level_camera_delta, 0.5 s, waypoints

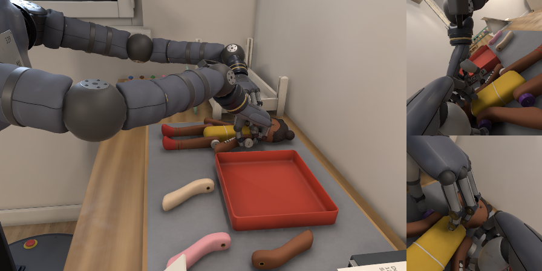R 133 410 766, 0 99 11, 95 -3 31, 13, tips 15 25 124, 16 62 125, 7 44 71, -10 40 62, -21 39 56. L 114 388 851, 8 93 -35, -15 36 92, 54, tips 15 -11 124, 21 -79 126, 4 -81 126, -14 -82 121, -27 -85 109. Base. Camera 1217, 1 46 89, 100 -2 0

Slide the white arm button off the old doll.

R500501500500500500507t500497500i499507500m499500503r500500504l500500503 L500496501501500500502t500500500i500497500m500499499r501500500l500500501 B500500500
